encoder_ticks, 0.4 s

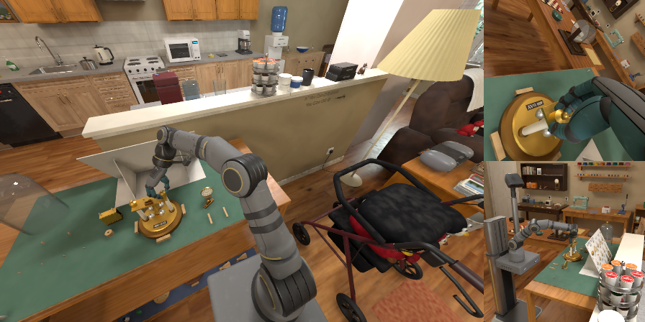R joints -3 41 32 65 17 80 -95, 457 270 166, 0 0 -100, -51 86 0, 16, tips 13 24 104, 20 52 105, 5 53 105. Torso joints 532. Base. Camera 18 129 660, 68 -27 -68, -37 -93 0
2012,2516,2412,2788,2238,2962,964,16,13,24,104,20,52,105,5,53,105,532,0,0,2048

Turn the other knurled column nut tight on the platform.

2017,2253,2338,3144,2333,2527,1388,1,13,33,102,20,50,104,5,48,103,532,0,0,2048
